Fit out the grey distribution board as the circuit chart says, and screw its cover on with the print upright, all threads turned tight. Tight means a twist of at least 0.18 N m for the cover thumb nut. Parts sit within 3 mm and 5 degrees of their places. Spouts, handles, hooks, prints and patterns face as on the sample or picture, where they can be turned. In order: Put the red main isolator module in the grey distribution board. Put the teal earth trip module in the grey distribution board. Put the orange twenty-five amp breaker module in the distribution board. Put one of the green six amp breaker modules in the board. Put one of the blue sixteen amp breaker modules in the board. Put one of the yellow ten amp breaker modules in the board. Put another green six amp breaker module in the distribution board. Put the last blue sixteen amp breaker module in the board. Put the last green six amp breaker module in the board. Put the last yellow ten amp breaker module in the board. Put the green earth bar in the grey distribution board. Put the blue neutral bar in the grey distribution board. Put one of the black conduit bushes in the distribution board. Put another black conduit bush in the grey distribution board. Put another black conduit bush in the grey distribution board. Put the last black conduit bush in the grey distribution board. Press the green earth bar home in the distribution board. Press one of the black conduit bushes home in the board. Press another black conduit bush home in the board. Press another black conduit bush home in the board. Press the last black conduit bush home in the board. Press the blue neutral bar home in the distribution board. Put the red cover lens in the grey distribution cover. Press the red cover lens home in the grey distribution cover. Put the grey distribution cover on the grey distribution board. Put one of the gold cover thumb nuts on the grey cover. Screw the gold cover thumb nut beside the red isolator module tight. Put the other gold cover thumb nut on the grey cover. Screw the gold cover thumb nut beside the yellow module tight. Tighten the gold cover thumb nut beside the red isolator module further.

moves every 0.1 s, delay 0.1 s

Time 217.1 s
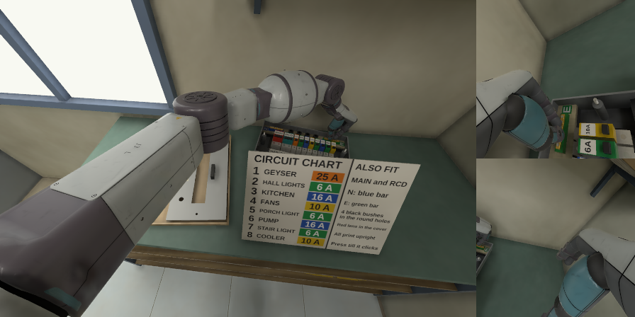C552 R643556305499600500556501583119t521486652i530630654m506630655e663512172 L607640385500600499402500480000t521454653i525433654m508446593e483569328 E503552

L470493509i499498501
L462497512i500503499
L464501512i501505499e468500507
L478504508
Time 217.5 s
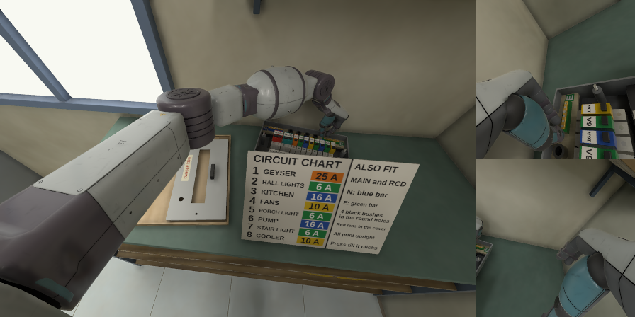C552 R643555305499600500556500583119t521486652i530630654m506630655e663512173 L596638388500600500402500480000t521454653i524426656m508446593e473569331 E503552

L493506502
L502510498
L502514499
L500518500
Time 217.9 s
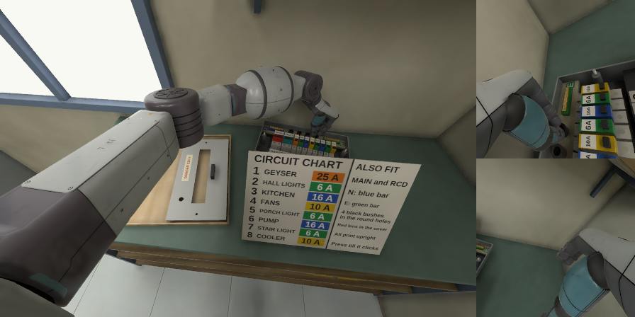C552 R643555305500600500556500583119t521486652i530630654m506630655e663512172 L590640390500600499402500480000t521454653i525430655m508446593e468570332 E503552

L499524500
L499525500
L499523500i499497500
L499514500
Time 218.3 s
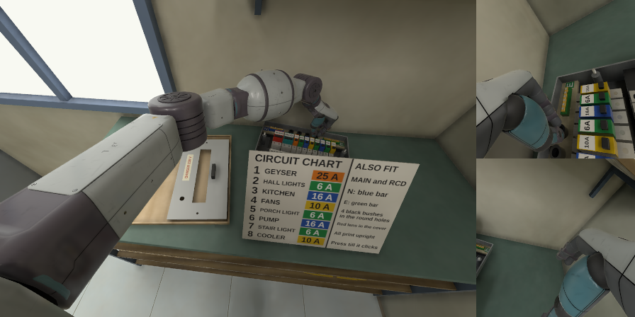C552 R644555305500600500556500583119t521486652i530630654m506630655e664512174 L592641392501600500402501480000t521454653i525432655m508446593e471572332 E503552

L499503500i499496501
L499496501e497493502
L498492501t501496499i500502499
L492491502t501492497i501508497m500500497
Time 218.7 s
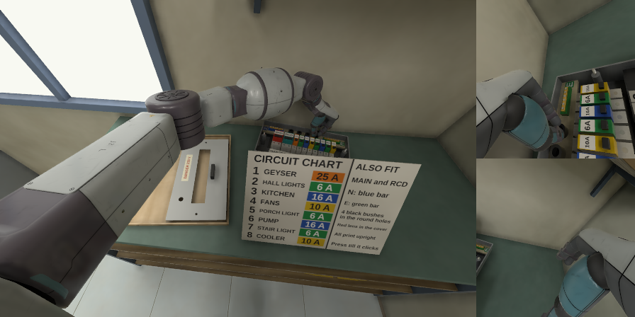C552 R643555305499600500556501583119t521486652i530630654m506630655e663512172 L590640390500600499402500480000t521454653i524430655m508446593e468570331 E503552

L484495503t500501500i500501500m500499500
L480498506i500497501m500500501
L480502507
L489505504
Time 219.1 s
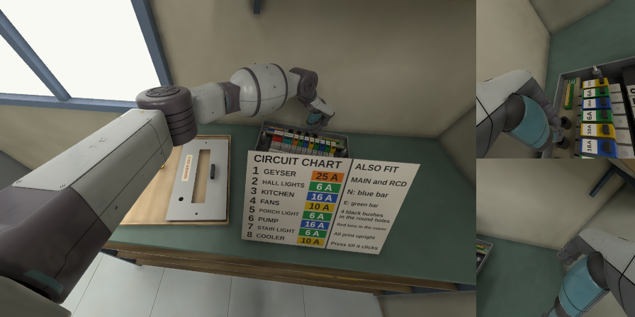C552 R643555305499600500556500583119t521486652i530630654m506630655e663512173 L585638392500600500402500480000t521452653i525431655m508446592e463569333 E503552

L496507502
L501510499
L501514499
L500518500e504506498
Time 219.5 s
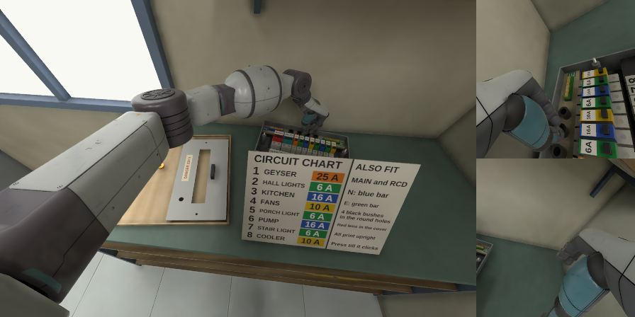C552 R643555305500600500556500583119t521486652i530630654m506630655e663512172 L582641393500600499402500480000t521453653i525430655m508446593e461571332 E503552

L499525500t501496499i500502499m500500499
L499525500t502490497i501507498m500500496
L499523500t502484495i502513496
L499513500t503485495m500500496
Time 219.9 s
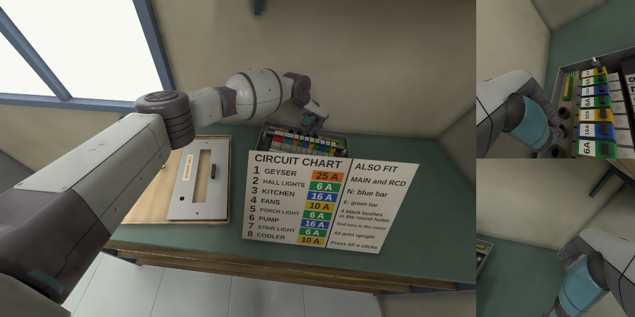C552 R644555305500600500556500583119t521486652i530630654m506630655e664512174 L583642395501600500402501480000t520453652i525431654m508446591e463572334 E503552

L498503500m500500496
L498496500m500500496
L499491500t503488496i502509496m500500496
L499490500t502491497i501507497m500500496
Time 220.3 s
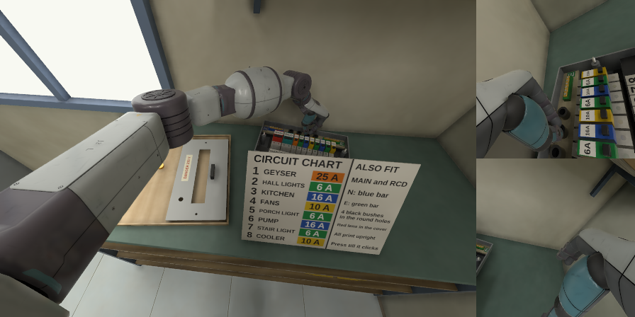C552 R643555305499600500556501583119t521486652i530630654m506630655e663512172 L582641393500600499402500480000t520451652i525433654m508446586e460571332 E503552

Lt502495499i501505498m500500496
Lt500505502i499496502m500501506
Lm500500506
Lm500500505
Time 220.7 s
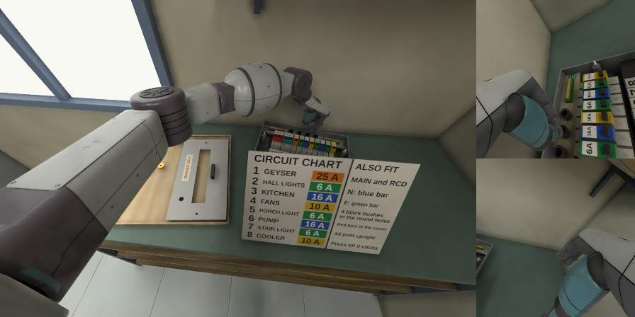C552 R643555305500600500556500583119t521486652i530630654m506630655e664512173 L582638393500600500402500480000t521450652i525432654m509446583e461570333 E503552

Lm500499506
hold
L500501500
hold
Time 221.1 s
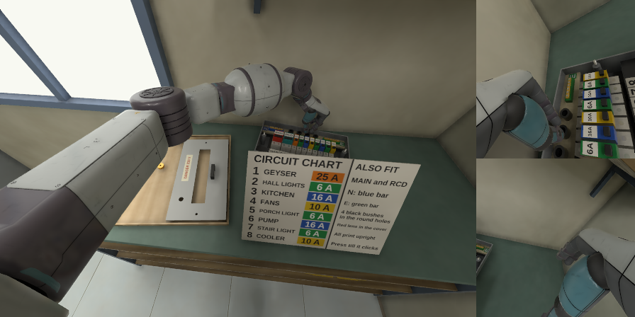C552 R643555305499600500556500583119t521486652i530630654m506630655e663512172 L582638393500600499402500480000t521453653i524430655m508446592e460569333 E503552

hold
hold
hold
L499497500501500500500
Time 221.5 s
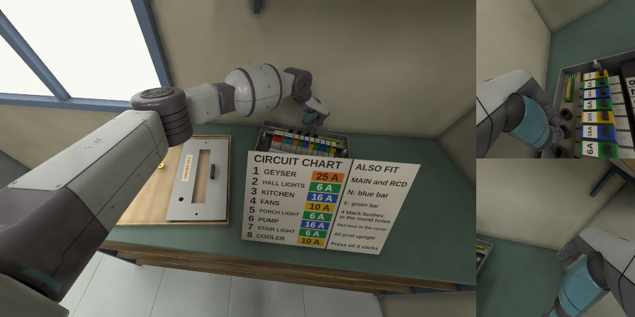C552 R643555305499600500556500583119t521486652i530630654m506630655e663512172 L582638393500600499402500480000t521453653i524430655m508446593e461570333 E503552

L497494500502500500500
L491494501505500501500e487490504
L486496501507500502500
L483500503509500502500
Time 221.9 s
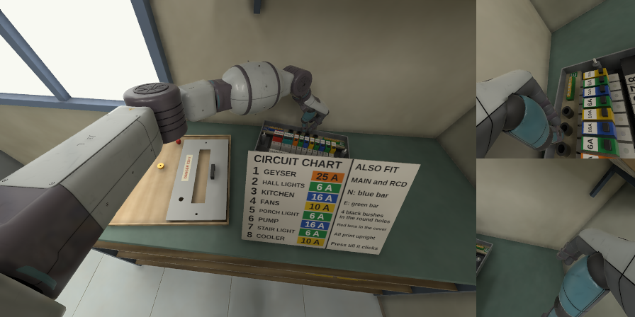C552 R643555305499600500556500583119t521486652i530630654m506630655e663512172 L579636394499600505402500480000t521453653i524430655m508446593e458567334 E503552

L485506502509500502500
L489508502506500501500
L495505501503500501500
L498505500
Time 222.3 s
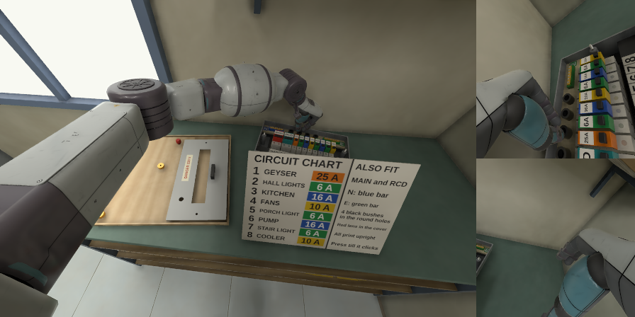C552 R643555305499600500556500583119t521486652i530630654m506630655e663512172 L573638395497599516402500479000t521453653i524430655m508446593e450566334 E503552

L500507500
L500510500
L500513500
L499518500
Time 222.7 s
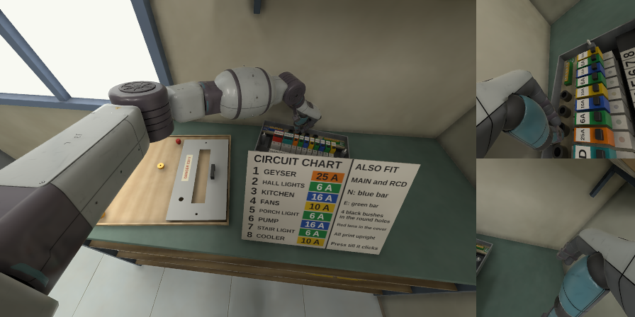C552 R643555305500600500556500583119t521486652i530630654m506630655e663512173 L573641395496599516402500480000t521453653i524430655m508446593e450567334 E503552

L499524500500500500500t501500500i500499500e503510498
L498525500
L498523500
L498513500t502499500i499497501
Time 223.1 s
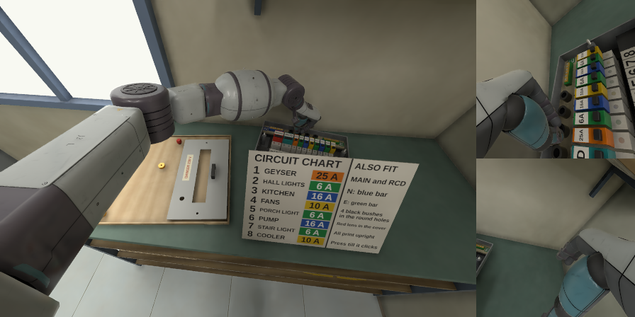C552 R644555305500600500556500583119t521486652i530630654m506630655e664512174 L574642397498598518402502479000t520454653i525432654m508446593e451568335 E503552

L498503500t503499500i499496501
L499496500
L498492501
L491491502i500498501
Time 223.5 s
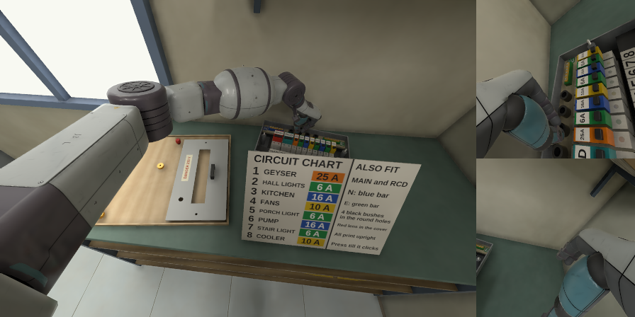C552 R643555305499600500556501583119t521486652i530630654m506630655e663512172 L573640395497599516402500479000t522454653i524429655m508446593e449567334 E503552

L484494504t499500500i500501500e487494501
L480499506e485496500
L481502507
L489504504
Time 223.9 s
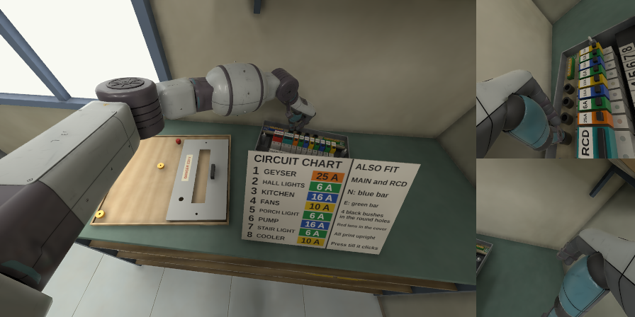C552 R643555305499600500556500583119t521486652i530630654m506630655e663512172 L567638398497599517402500479000t521454653i524429655m508446593e445565335 E503552

L496508501
L500510500
L501513499
L500518500
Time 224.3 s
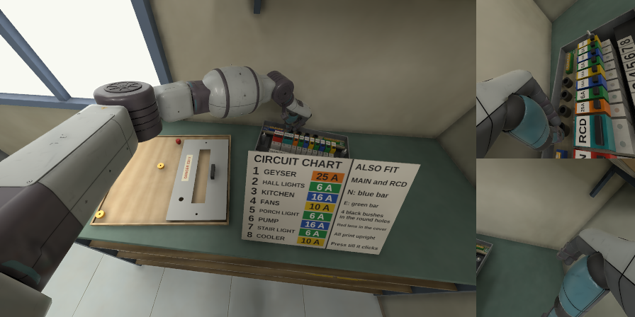C552 R643555305500600500556500583119t521486652i530630654m506630655e663512173 L565641398497599517402500480000t521454653i524430655m508446593e442567334 E503552

L499524500
L498525500
L498523501t502499500
L498513501
